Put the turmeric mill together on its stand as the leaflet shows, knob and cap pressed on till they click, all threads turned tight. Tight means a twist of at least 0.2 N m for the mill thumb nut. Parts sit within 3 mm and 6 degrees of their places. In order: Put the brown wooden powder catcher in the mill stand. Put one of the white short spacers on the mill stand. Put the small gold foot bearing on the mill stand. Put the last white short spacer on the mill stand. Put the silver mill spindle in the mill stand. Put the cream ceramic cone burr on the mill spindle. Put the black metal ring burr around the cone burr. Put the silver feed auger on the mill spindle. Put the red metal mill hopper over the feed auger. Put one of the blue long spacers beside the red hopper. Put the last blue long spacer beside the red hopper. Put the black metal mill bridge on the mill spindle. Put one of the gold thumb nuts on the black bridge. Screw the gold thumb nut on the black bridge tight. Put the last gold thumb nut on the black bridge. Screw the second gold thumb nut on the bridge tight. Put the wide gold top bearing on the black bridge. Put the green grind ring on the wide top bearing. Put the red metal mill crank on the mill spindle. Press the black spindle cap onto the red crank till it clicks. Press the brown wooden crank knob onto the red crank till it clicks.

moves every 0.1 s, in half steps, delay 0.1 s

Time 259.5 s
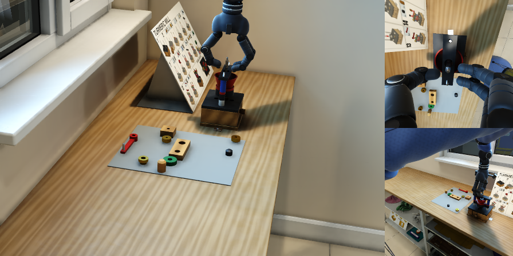C525 R534655703498600501598502481034t500471659i515528661m485528661e624528751

Rt500457519i500549518m500549518
Rt500451511i500553510m500553510
hold
Rt500480498i500517498
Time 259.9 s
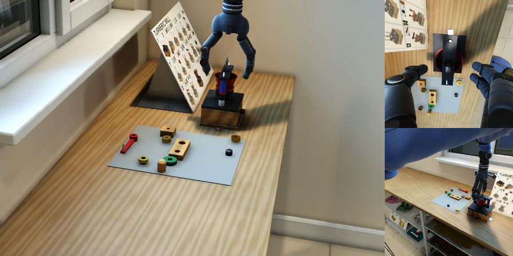C525 R534655703498600501598502481134t500423679i515580680m485580680e624528751

Rt500489498i500506499m500506499
Rt500494498
R501496496t500503500i500496500m500496500
R503490491t500511500i500488500m500488500
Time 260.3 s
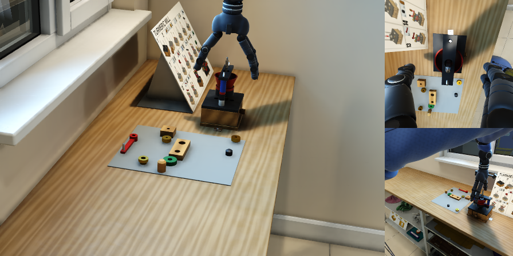C525 R534655703498600501598502481152t500409677i515590678m485591678e624528751

R505482480t500511500
R509470461t500510499i500490499m500490499
R512460441t500507499i500490499m500490499
R516462423499500497500t500506500i500489500m500489500e482478479
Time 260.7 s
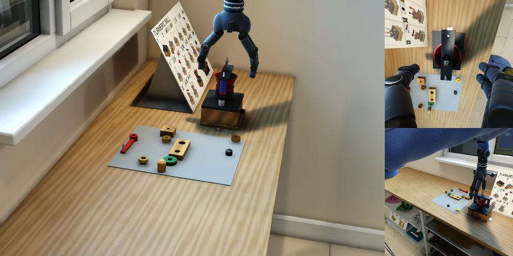C525 R535651698498600501598502481131t500422677i515576678m485576678e624525749

R518476417t500506500i500488500m500488500e474484476
R517514421t500507500i500488500m500488500e465506479
R515554433t500507500i500488500m500488500e457528483
R513578445t500507500i500488500m500488500e455546489
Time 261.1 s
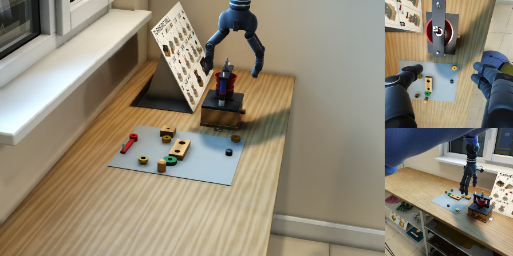C525 R539651681499600501598501481109t500430677i515562678m485562678e616524744

R511582451t500508500i500488500m500488500e456554491
R512582453t500509500i500488500m500488500e457556489
R512582453t500509500i500488500m500488500e458556488
R509576461t500510499i500488500m500488500e463554489
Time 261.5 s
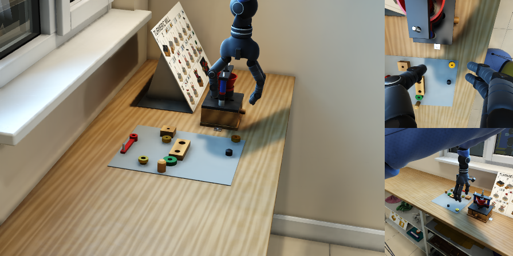C525 R541669671500600500598500481086t500440677i515548678m485548678e606535740

R506568470t500509500i500488500m500488500e468550489
R505550485t500509500i500488500m500488500
R503530492t500512500i500488500m500488500
R503512497t500512500i500495500m500495500
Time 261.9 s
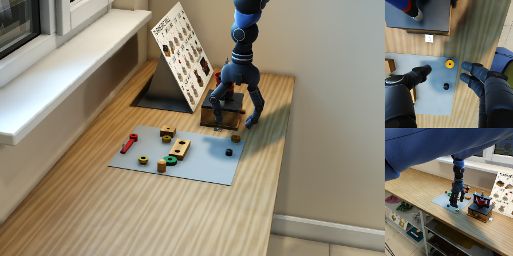C525 R542683666499600500598501481061t500451677i515534678m485534678e601542739

R503500499500500500500t500512500i500495500m500495500
R501496498t500512500i500497500m500497500
Ri500499500m500499500
Rt500504499i500495499m500495499
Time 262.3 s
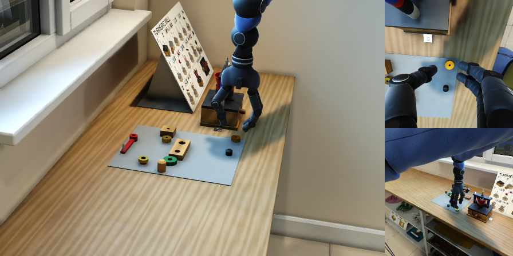C525 R542684666499600500598501481040t500465677i515527678m485528678e601543739

Rt500503500i500499500m500499500
Rt500504499i500497499m500497499
Rt500509498i500495499m500495499
Rt500501500i500500501m500499500
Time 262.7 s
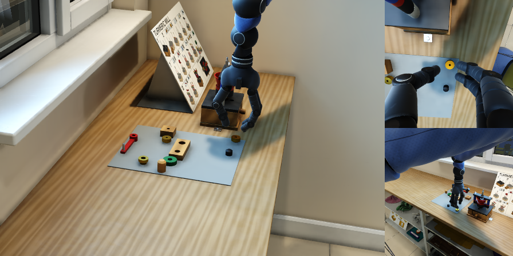C525 R542684666499600500598501481032t500470676i515525678m485525678e601543739

Rt500504499i500498499m500497499
Rt500498501i500504501m500503501
Rm500503501
Ri500503501
R501502498
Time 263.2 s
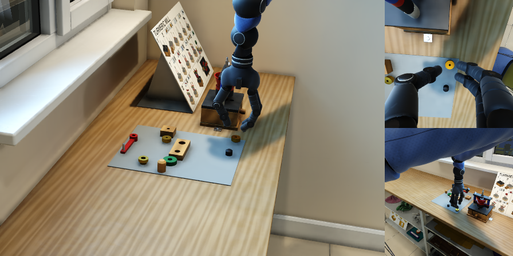C525 R542684666499600500598501481031t500473676i515526678m485526678e601543739

R501510496
R501520496
R501526496
R503528497
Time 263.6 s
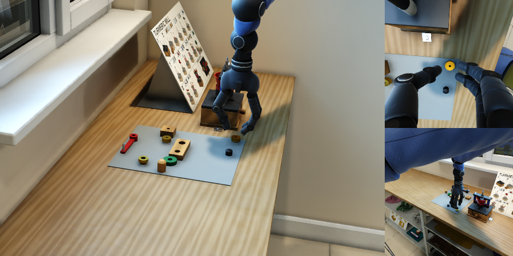C525 R542688666500600500598500481031t500472676i515526678m485526678e600546738

R501526498
R501522498
R501518498
R501512498
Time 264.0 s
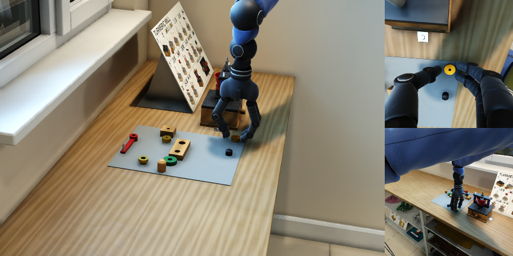C525 R542694666500600500598500481031t500472676i515526678m485526678e598550738

hold
hold
Rt500503500i500496500m500496500
Rt500511500i500488500m500488500
Rt500511500
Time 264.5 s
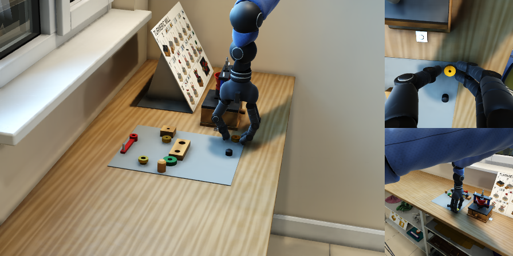C525 R542694666500600500598500481025t500476676i515523678m485523678e598551738

Rt500501500i500499500m500499500
Rt500503498i500498498m500497498
Rt500508496i500495497m500494497
Rt500511496i500492497m500492497
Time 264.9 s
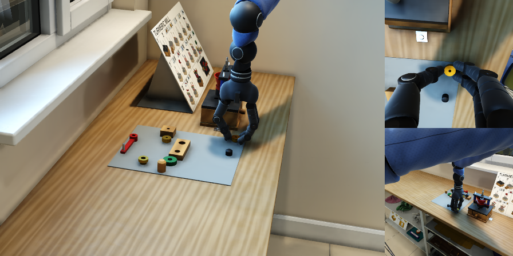C525 R542694666499600500598501481017t500479676i515519678m485519678e598551738

hold
Ri500492498m500492498
Rt500509497
Rm500492497
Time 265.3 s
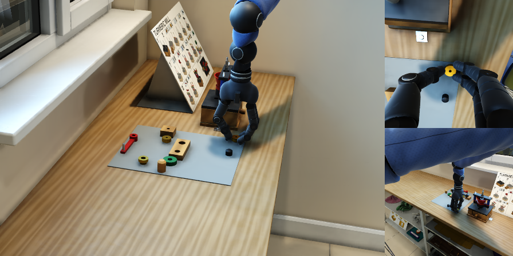C525 R542694666499600500598501481015t500480676i515518678m485518678e598551738

R501496498i500492497
R501484498
R501468498e508480503
R499442502e517460506
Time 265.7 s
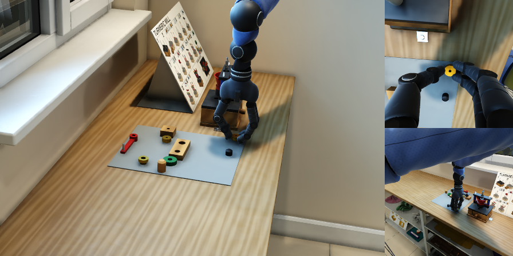C525 R542691666499600500598501481015t500480676i515518678m485518677e599548738

R499418508500498500500e526450509
R499404521499492497500e537444515
R499402534499484497500e545440518
R495404545501480498500
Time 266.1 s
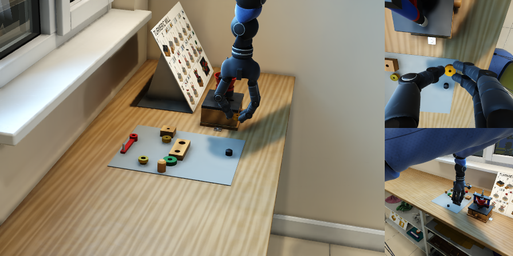C525 R541673671499600499599501487015t500480676i515518678m485518677e607535741

R495404551501480498500
R492404552501480498500
R494406555501478496500e545446509
R492410559501478496500e542448506
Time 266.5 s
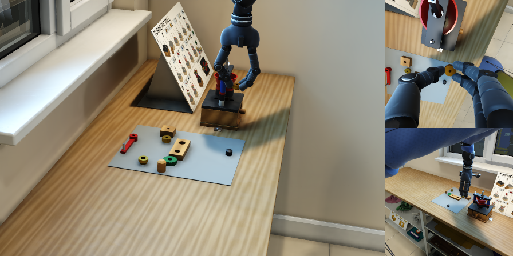C525 R540653683500600499600500503015t500480676i515518678m485518677e618523745

R493418563501476498500e544458509
R493438574501472498500e539470509
R493458582503468499500
R491484588503466499500
